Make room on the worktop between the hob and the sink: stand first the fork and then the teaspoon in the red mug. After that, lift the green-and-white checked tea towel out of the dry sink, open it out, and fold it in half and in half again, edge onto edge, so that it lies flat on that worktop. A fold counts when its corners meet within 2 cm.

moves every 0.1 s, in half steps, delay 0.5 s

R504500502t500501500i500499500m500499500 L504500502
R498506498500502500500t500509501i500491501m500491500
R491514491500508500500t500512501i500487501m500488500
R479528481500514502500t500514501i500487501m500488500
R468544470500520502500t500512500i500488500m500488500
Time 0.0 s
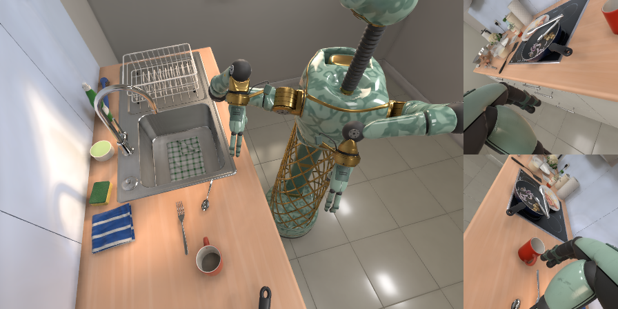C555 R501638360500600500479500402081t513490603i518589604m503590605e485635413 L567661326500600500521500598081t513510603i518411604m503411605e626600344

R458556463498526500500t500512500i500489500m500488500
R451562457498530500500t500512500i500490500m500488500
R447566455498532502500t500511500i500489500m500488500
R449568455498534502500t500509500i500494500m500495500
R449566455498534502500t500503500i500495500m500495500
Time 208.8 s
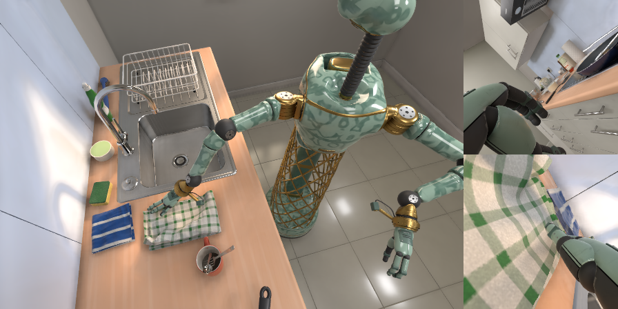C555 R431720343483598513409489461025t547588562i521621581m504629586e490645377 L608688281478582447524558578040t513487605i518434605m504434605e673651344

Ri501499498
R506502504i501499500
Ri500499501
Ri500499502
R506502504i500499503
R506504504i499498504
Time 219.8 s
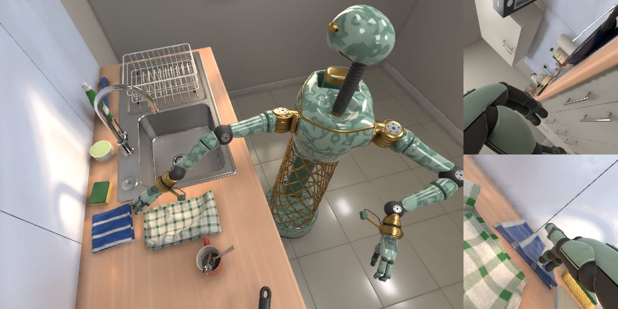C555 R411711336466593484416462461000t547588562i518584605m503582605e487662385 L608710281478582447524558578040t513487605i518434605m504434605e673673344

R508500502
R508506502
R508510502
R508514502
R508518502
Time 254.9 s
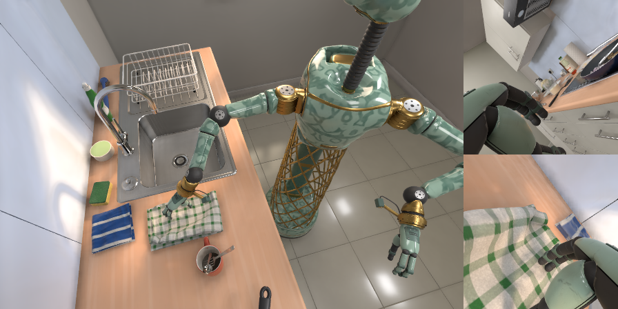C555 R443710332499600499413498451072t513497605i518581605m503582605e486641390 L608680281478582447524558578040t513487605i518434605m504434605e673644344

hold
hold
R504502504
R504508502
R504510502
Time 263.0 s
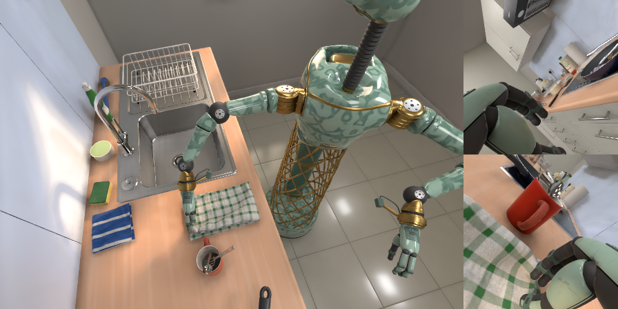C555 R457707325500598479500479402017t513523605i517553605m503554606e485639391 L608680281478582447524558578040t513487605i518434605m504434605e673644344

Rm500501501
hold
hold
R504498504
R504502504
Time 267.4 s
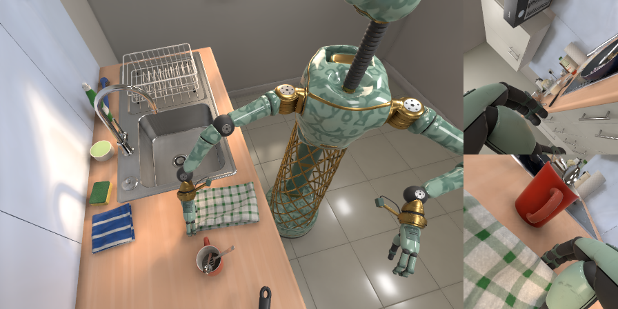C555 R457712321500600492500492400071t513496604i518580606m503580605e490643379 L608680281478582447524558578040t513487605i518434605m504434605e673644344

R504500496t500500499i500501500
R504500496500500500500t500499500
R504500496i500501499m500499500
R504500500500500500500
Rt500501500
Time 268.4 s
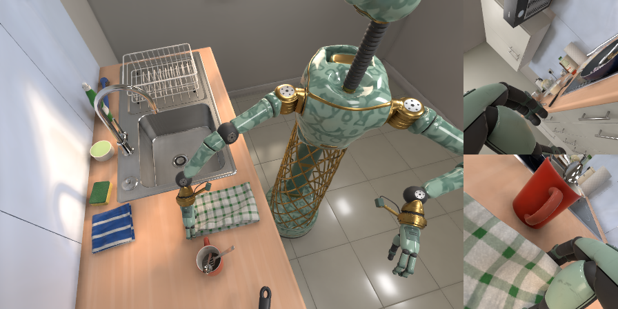C555 R457712318501600495500495400060t512503605i518575605m503575605e492647375 L608680281478582447524558578040t513487605i518434605m504434605e673644344

R506490500498506502500t501514499i500492500m500495499
R506490500t500512499i500492499m500495499
R506492500500502500500t500511498i500491498m500492499
R506496500500502500500t500510498i500491498m500491499
R506498502498502500500t500509498i500492499m500492499
R506498502498502500500t499497501i500500501m500499501
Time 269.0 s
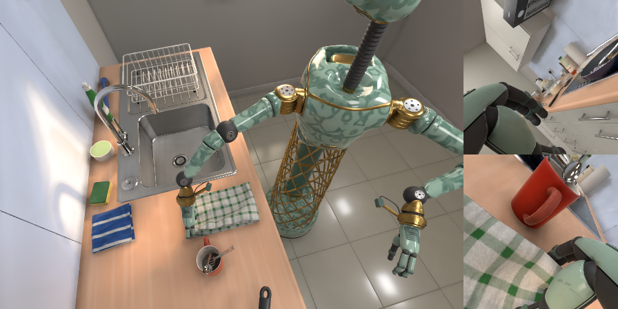C555 R457711317499600495498495400046t513512605i518569606m503572605e491643376 L608680281478582447524558578040t513487605i518434605m504434605e673644344

Rt499498502i500499501m500497501
Ri500498501m500497501
Rt500502501m500496501
Rt500504500i500496500m500495500
Rt500505500i500495500m500495500
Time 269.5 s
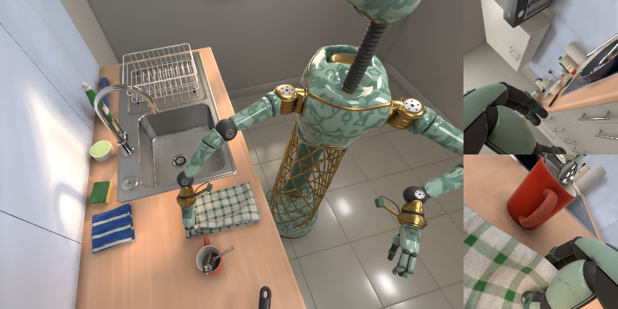C555 R457710317500600494496494400023t513525603i518559604m503562604e491643376 L608680281478582447524558578040t513487605i518434605m504434605e673643344

Rt500505500i500495500m500494500
Rt500504500i500495500m500495500
Rt500504500i500495500m500495500
Rt500505500i500495500m500494500
Rt500505500i500495500m500495500
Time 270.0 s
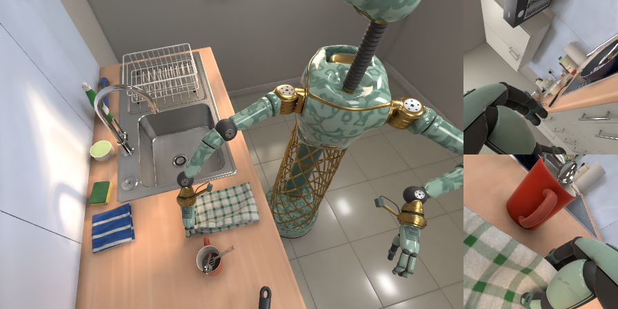C555 R457710317500600494495494400017t513526605i518555605m503556605e491643376 L608680281478582447524558578040t513487605i518434605m504434605e673643344

Rt500505500i500494500m500494500
Rt500506500i500494500m500494500
Rt500507499i500493498m500493499
Rt500503499i500491498m500492499
Rt500510497i499493498m500496498
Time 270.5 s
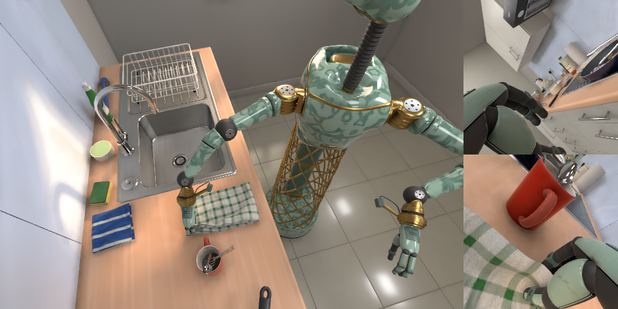C555 R457710317500600494495494400004t513531605i518548606m503548606e491643376 L608680281478582447524558578040t513487605i518434605m504434605e673643344

Rt501516495i499490497m501495496
Rt501522493i498488496m501494496
Ri499487495m501493496
hold
Ri498488495
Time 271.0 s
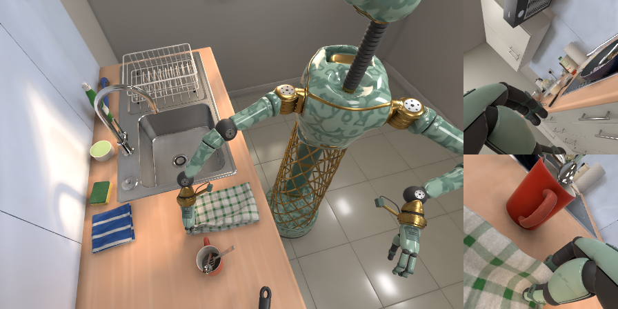C555 R457710317500600494495494400002t513530606i518545606m503543607e491643376 L608680281478582447524558578040t513487605i518434605m504434605e673644344

Rt501522492m500492496
Ri497488495
Rt502522493
hold
hold
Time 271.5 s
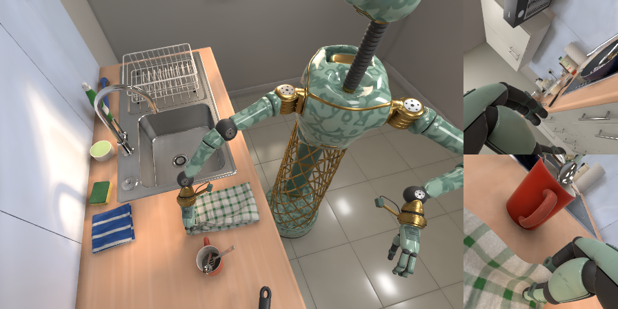C555 R457710317500600494495494400000t513531606i520543606m504544607e491643376 L608680281478582447524558578040t513487605i518434605m504434605e673644344

Rm502491496
Rt502523492i496486494m502490495
Rm501490495
hold
Ri493489495m500489495
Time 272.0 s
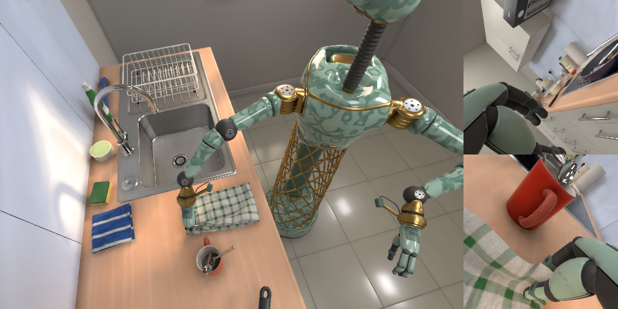C555 R457710317500600494496494400000t512532606i521544606m502545607e491643376 L608680281478582447524558578040t513487605i518434605m504434605e673644344

hold
hold
Ri496487494
hold
hold
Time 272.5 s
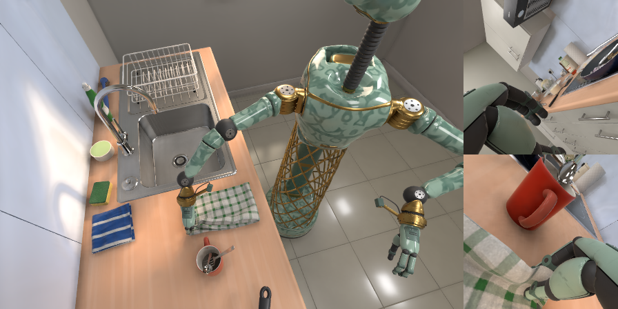C555 R457710317500600494495494400000t511532606i522542606m502545607e491643376 L608680281478582447524558578040t513487605i518434605m504434605e673644344

R506498502498502500500
hold
R504496500498502500500
R504498500498502500500
R506498500498502500500
R506498500
R506498500498502502500
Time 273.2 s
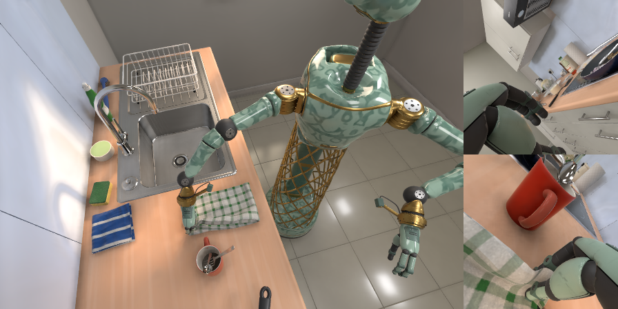C555 R458710317500600493495493400000t511532606i520543606m501545607e491642376 L608680281478582447524558578040t513487605i518434605m504434605e673644344

R506498500
R506498500500502500500
R504498500
R504498502498502500500
R506498502
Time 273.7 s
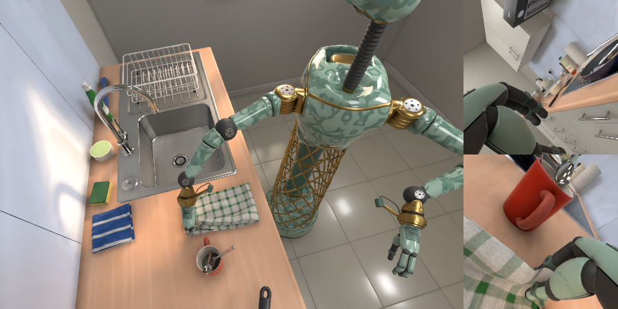C555 R458710316500600492493492401000t511532606i519543606m501545607e491642376 L608680281478582447524558578040t513487605i518434605m504434605e673644344

hold
hold
R506494500506502500500
R506490498512506499500
R506488496514508499500
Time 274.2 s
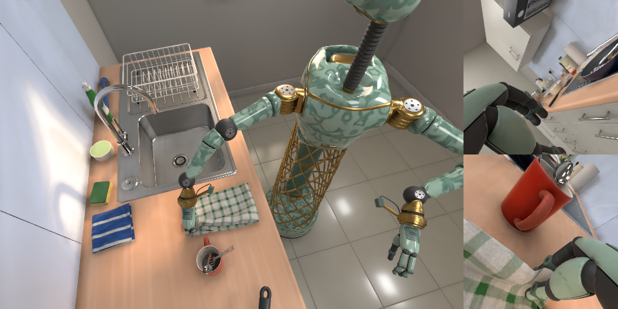C555 R458710315499600491491491401000t511532606i519543606m501545607e491642376 L608680281478582447524558578040t513487605i518434605m504434605e673644344

R506490494512510499500i497487495
R504492494512512499500
R506492494514514499500
hold
R506496502
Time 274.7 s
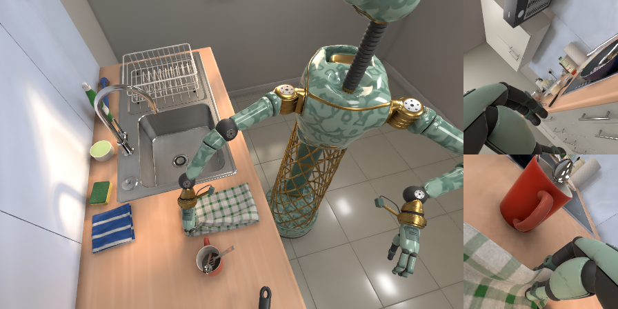C555 R458709314500600497488497401000t511532606i519543606m501544607e493641373 L608680281478582447524558578040t513487605i518434605m504434605e673644344

hold
hold
hold
hold
R506498502496502500500t503520494i496491496m502493496
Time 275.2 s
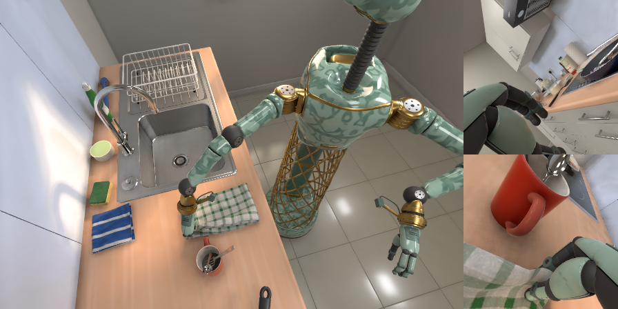C555 R458708312501600507480507402000t511532606i521542606m501544607e496642368 L608680281478582447524558578040t513487605i518434605m504434605e673643344

R506498498494502502500t502504498i497503500m501505499
R506498498492502502500t502486500i498517501m501519500
R504498500492502502500t503484499i499522500m501518499
R504498500492502504500t502480498i499520499m502512498
R504498500492502504500t500488498m501508498
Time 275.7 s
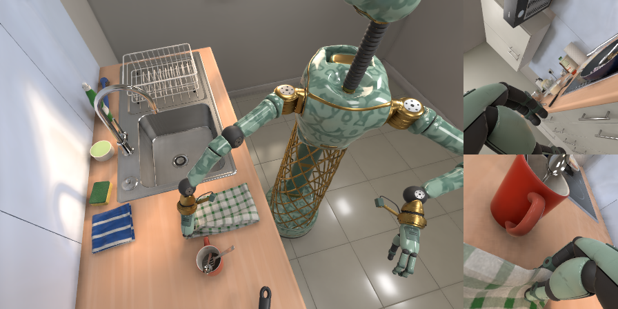C555 R458708312501600505479506402000t511532606i520542606m501544607e496642369 L608680281478582447524558578040t513487605i518434605m504434605e673643344

R506498500492502502500i500504499
R506498498492502502500t500498500m500503500
R504498498492502504500
R504500498492502504500
R504500500492502502500
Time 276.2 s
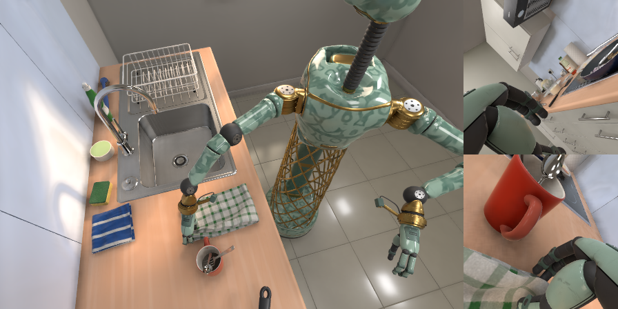C555 R458708310499600498477498403038t513514605i518566606m503564605e495640370 L608680281478582447524558578040t513487605i518434605m504434605e673643344

R504500500492502502500
R504498498490502501500
R504498498492502502500
hold
R506498504498500502500
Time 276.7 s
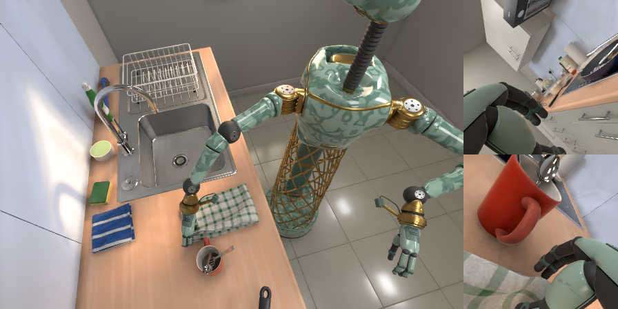C555 R458708309498600490475490404042t513512605i518567605m503567605e493640372 L608680281478582447524558578040t513487605i518434605m504434605e673643344

R506498504
hold
hold
hold
hold
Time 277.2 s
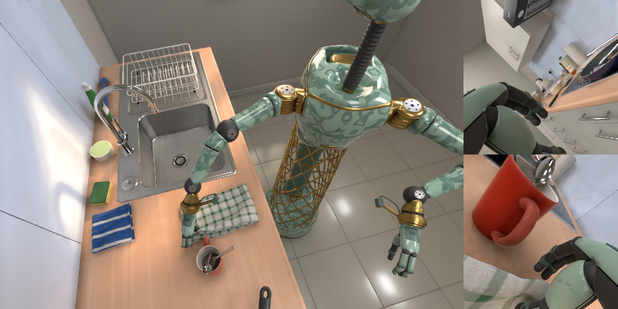C555 R457709307496599485474484405042t513512605i518567605m503567605e492641374 L608680281478582447524558578040t513487605i518434605m504434605e673643344

R506498504
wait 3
R506482506500502500500
R508464508502506500500
R511450513504514498500
R519448517504522498500
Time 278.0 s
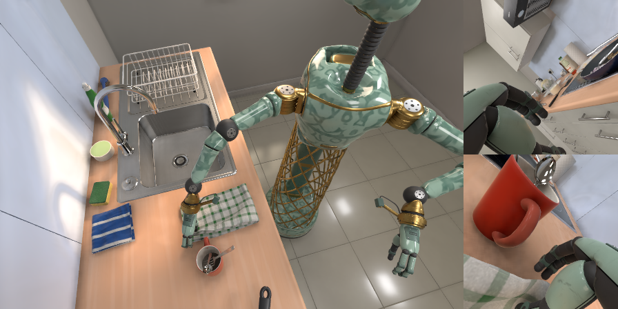C555 R458709308496599485475484405042t513512605i518567605m503567605e492641374 L608680281478582447524558578040t513487605i518434605m504434605e673643344

R527462522504530498500
R530480526506536498500
R532490526506538498500
R532494526506538498500
R532494526508538498500
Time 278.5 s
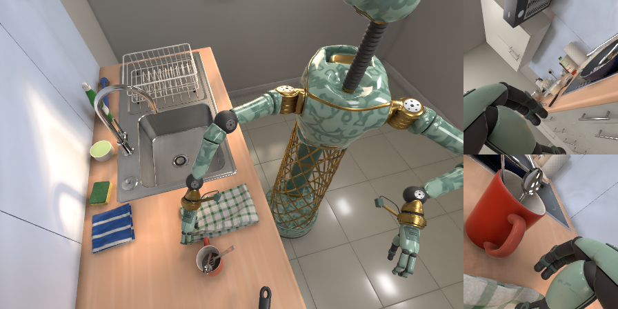C555 R459699310496599487465487407042t513512605i518567605m503567605e492628376 L608680281478582447524558578040t513487605i518434605m504434605e673643344

R532492526508538496500
R532492526506536496500
R532494528506536498500
R530496528506534498500
R526496526506532498500
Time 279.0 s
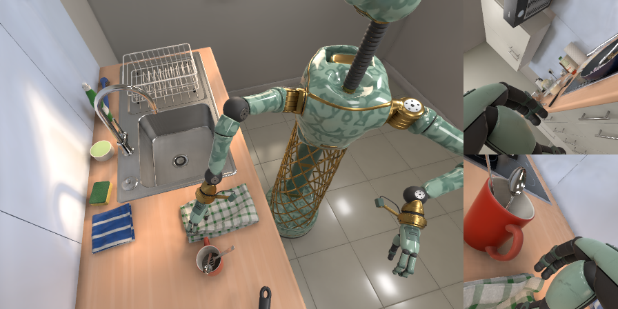C555 R468696316494600495434492425042t513512605i518567605m503567605e503613369 L608680281478582447524558578040t513487605i518434605m504434605e673644344

R519496521506524498500
R513498513502516500500
R508500508
hold
hold
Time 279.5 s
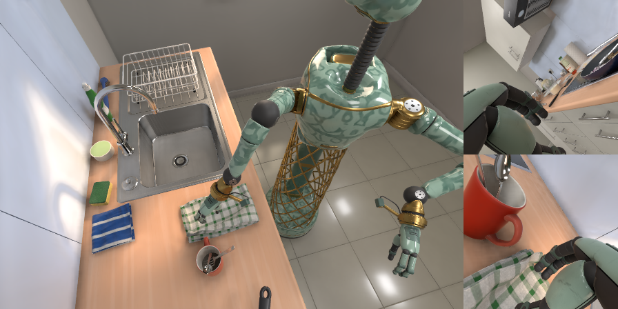C555 R475694323496600502413497451042t513512605i518567605m503567605e524609357 L608680281478582447524558578040t513487605i518434605m504434605e673643344

hold
hold
R498502506
R496504508
hold
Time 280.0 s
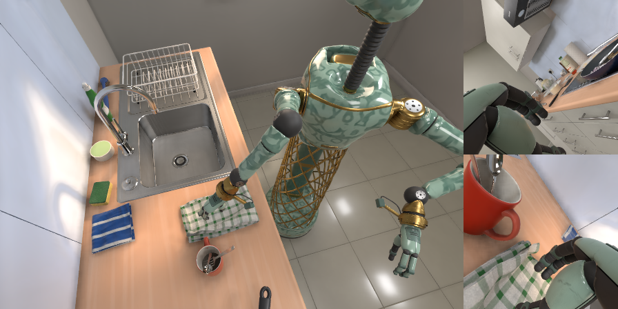C555 R477694324496600504409498458042t513512605i518567605m503567605e532611354 L608680281478582447524558578040t513487605i518434605m504434605e673643344

hold
R498502508t500502500i500499500m500499500
R493506510500496500500t500510500i500491500m500491500
R492506508498488500500t500512500i500488500m500488500e436486528
R486502503496480502500t500512500i500488500m500488500e407482550
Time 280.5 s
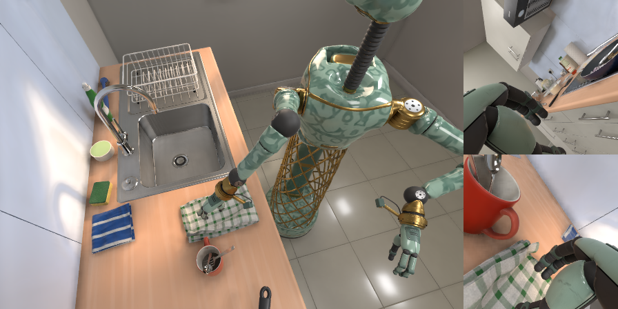C555 R477694324496600504409498458042t513512605i518567605m503567605e531611354 L608680281478582447524558578040t513487605i518434605m504434605e673643344

R478502503494472504500t500506500i500494500m500495500e407496554
R474504500490466503500t500504499i500497499m500499499e415512555
R474506498490464503500t500501500i500497500m500497500
R474504498490464505500t500501500i500499500m500499500
R474504498490464505500t500506498i500496499m500498499
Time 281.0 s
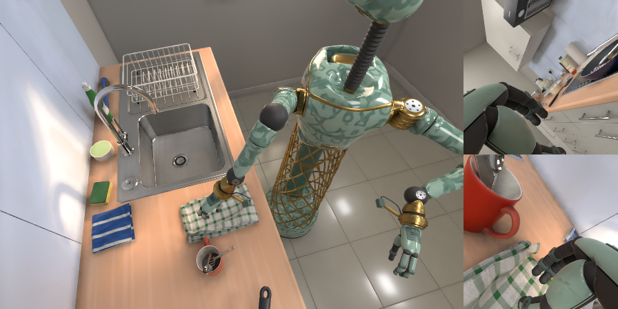C555 R475695324495600502414497450020t513523605i518556605m503556605e518608361 L608680280478582447524558578040t513487605i518434605m504434605e673643344

R476504499492462506500t500501500i499500500m500499500
R476504501492462506500t500504499i500497500m500498500
R476504501490464503500t499500501i500499501m500498501
R476506499490464503500t500502500i500499500m500499500
R478514495492464504500t500507498i500496498m500497499
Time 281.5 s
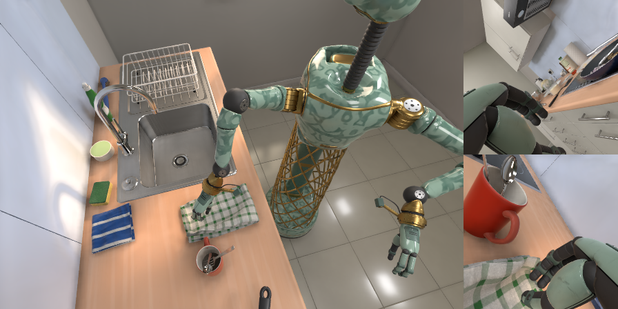C555 R467696323492599491435488425012t513527604i518551605m503552605e497613378 L608680281478582447524558578040t513487605i518434605m504434605e673644344

R480522495492468504500t500499500i500500501m500499500
R486530495494478504500i500501501
R492530492496486504500
R501518484
R507506480498498500500
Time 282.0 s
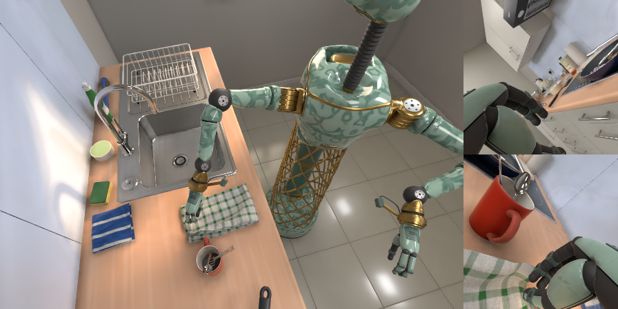C555 R460699321494598480466479408005t513531604i518548605m503550605e486627392 L608680281478582447524558578040t513487605i518434605m504434605e673644344

R509502479
R509502479
R509502481
R507504484
R507506486
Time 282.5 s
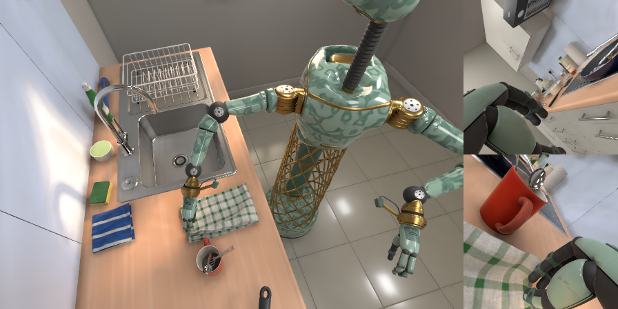C555 R457705317494597477478476405008t513529604i518549606m503549605e485640391 L608680281478582447524558578040t513487605i518434605m504434605e673644344

R507508486
R507510488
R506510492
R506510494
R504510494
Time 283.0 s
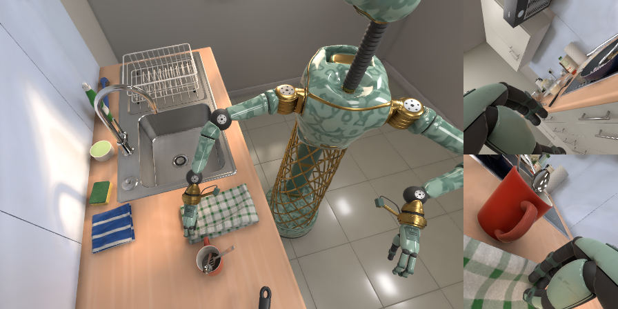C555 R458707312495597477478476405008t513529604i518549606m503549605e487642385 L608680281478582447524558578040t513487605i518434605m504434605e673644344

R504510496
R504508498
R504504500
hold
Rt500500501
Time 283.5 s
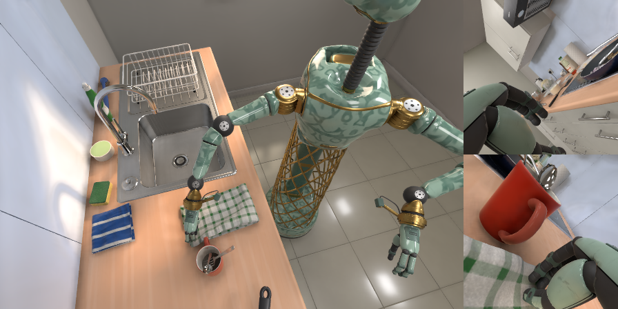C555 R459710308495597476478476405008t513529604i518549606m503549605e489646382 L608680281478582447524558578040t513487605i518434605m504434605e673644344

hold
hold
hold
hold
R502492504t500498501
R502482506
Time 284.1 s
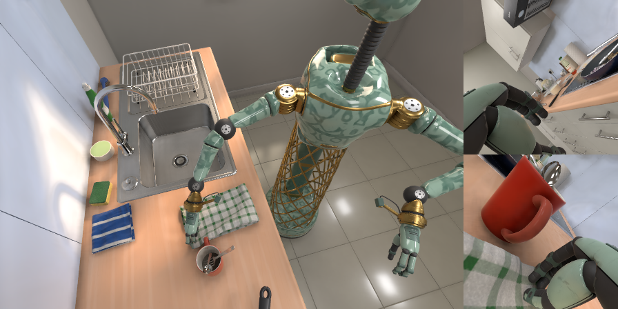C555 R459711308495597476478476405007t512530604i518549606m503549605e490647380 L608680281478582447524558578040t513487605i518434605m504434605e673644344

R502476506t501499500
R502472508500502500500t500500499
R505466510504506498500
R507462510508510498500
R513462513510518497500
R519466517510526497500
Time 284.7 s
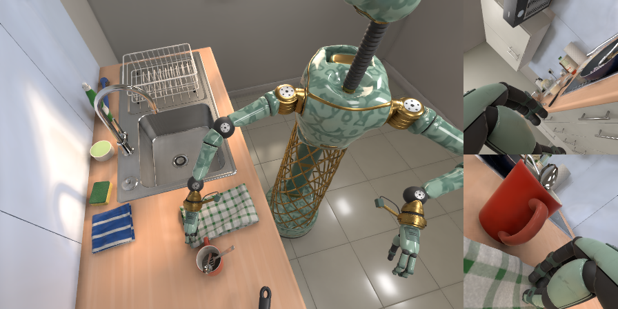C555 R458709308495597477478476405008t512528605i518549606m503549605e489645382 L607680280478582447524558578040t513487605i518434605m504434605e673644344

R521474521510530497500
R523484523510534497500
R524490526508536498500
R526492526508534498500
R527492524508534498500
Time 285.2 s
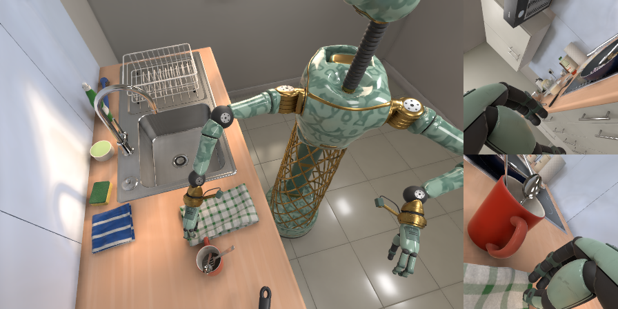C555 R461700311495599484465483408008t512529604i518549606m503549605e490629380 L608680281478582447524558578040t513487605i518434605m504434605e673644344

R527492524508534498500
R529492524508534496500
R529492522508534496500
R525492520508532498500
R521494517506526498500
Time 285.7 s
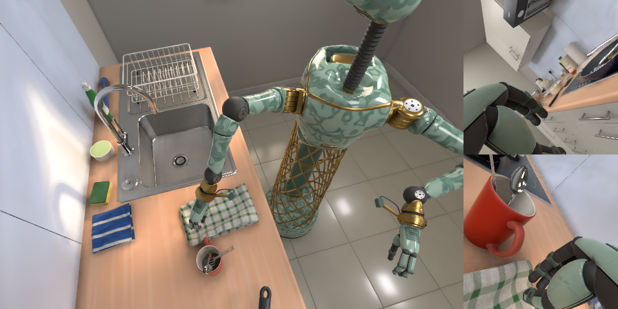C555 R467697317493600493436491423008t512529604i518549606m503549605e502614369 L608680281478582447524558578040t513487605i518434605m504434605e673644344

R517496515504520498500
R511498513504514498500
hold
R500500506500502500500
hold
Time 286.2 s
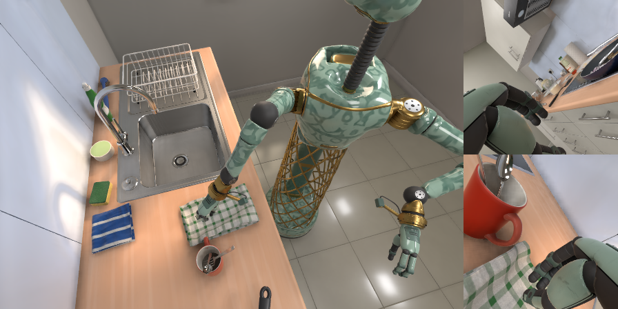C555 R474695322495600502416497446008t512529604i518549606m503549605e521609358 L608680281478582447524558578040t513487605i518434605m504434605e673643344

hold
hold
hold
R502500502
hold
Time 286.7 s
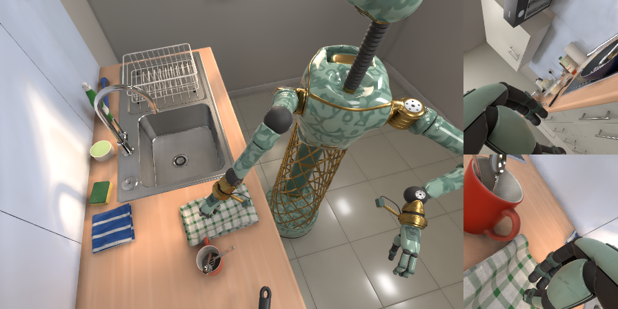C555 R475694324496600504413498452008t512529604i518549606m503549605e526610356 L608680281478582447524558578040t513487605i518434605m504434605e673643344

R502498502
hold
R500500504
hold
R495502512t500492500i500509500m500509500
R486502525498502502500t500484500i500517500m500516500
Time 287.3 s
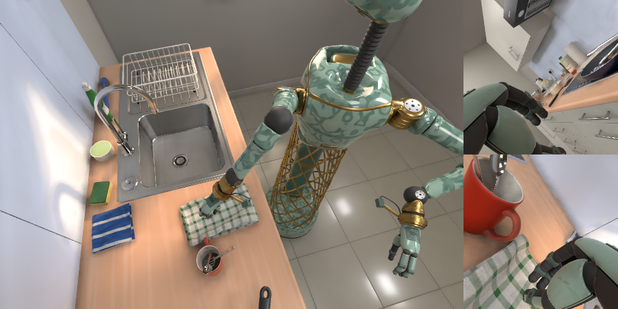C555 R475694323496600504413498451008t512529604i518549606m503549605e527610356 L608680281478582447524558578040t513487605i518434605m504434605e673643344

R475504545494504504500t500478500i500522500m500520500
R462506566492506506500t500483500i500517500m500516500
R453508579492506508500m500510500
R453508583491506509500
R462508570492504508500
R475506549494504506500
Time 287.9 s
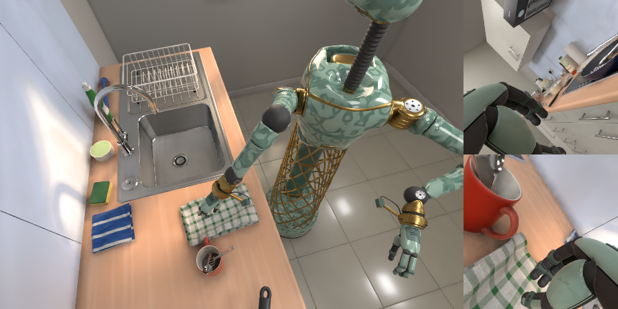C555 R473694326495600503412497452030t512518605i518561606m503561605e520608360 L608680280478582447524558578040t513487605i518434605m504434605e673643344

R486502529
R497500512
hold
hold
hold
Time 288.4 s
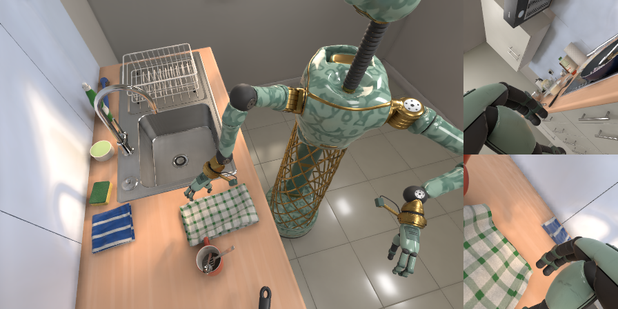C555 R462697345489599494411487457057t512505604i518574606m503574605e501607377 L607680281478582446524558578040t513487605i518434605m504434605e673644344

hold
R498498502500494500500t500505500i500498500m500496500
R496498500500488500500t500513500i500490500m500488500
R494498496500480500500m500488500
R490498493502472500500t500511500i500490500m500488500
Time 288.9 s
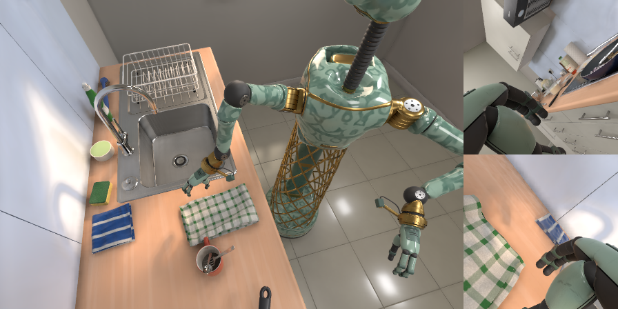C555 R461697347487599494410486458057t512505604i518574606m503574605e501607378 L608680281478582447524558578040t513487605i518434605m504434605e673644344

R486498493502468498500t500505500m500494500
R487498491502466498500i500493500m500495500
R487498491502464498500t500503500
R487496491502462498500t501503499i500496499m500498499
R489496491502462500500t500503500
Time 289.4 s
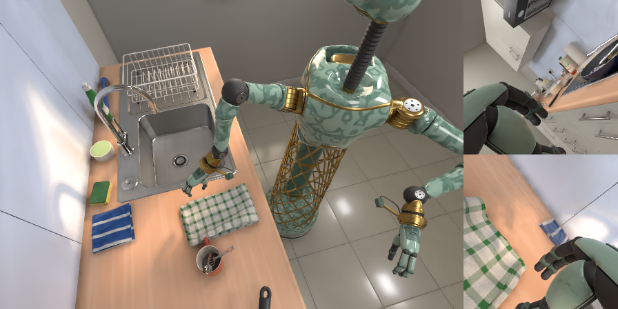C555 R459697346488599493416487448036t512516605i518565606m503563606e497608383 L608680281478582447524558578040t513487605i518434605m504434605e673644344

R489496489502464500500t500501500i500499500
R487496489502464498500m500501500
R489496491502464498500
R489498491502464500500
R489498489502464500500
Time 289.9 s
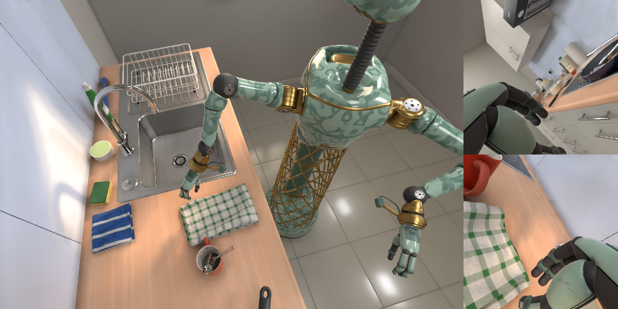C555 R455696343493599493439490422023t513521604i518557605m503556605e490613395 L608680281478582447524558578040t513487605i518434605m504434605e673644344

R489496491502464498500
R488496495502464498500
R490496495502466498500
R494494492500470498500
R498496492498478500500
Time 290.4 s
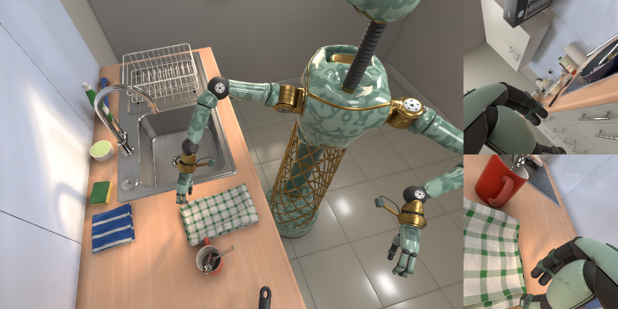C555 R451696339496600493470493405022t513522604i518556606m503557605e485627403 L608680281478582447524558578040t513487605i518434605m504434605e673644344

R500498496500484500500
R504498500500492500500
R506498502
hold
hold
